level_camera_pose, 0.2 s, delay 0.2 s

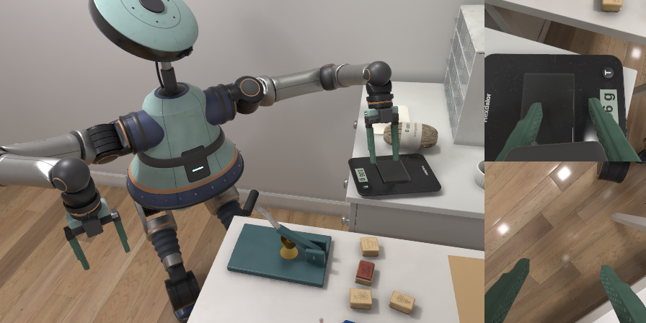R -370 684 623, 0 100 0, 88 0 47, 80. L 325 706 929, 4 88 -48, -100 -1 -10, 52. Camera 816, -6 59 81, 100 10 0
R407671406500600500588500547080 L581676482504588452400499490052

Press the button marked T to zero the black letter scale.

R408671407500600501589499546068 L572677473508592462403499477000
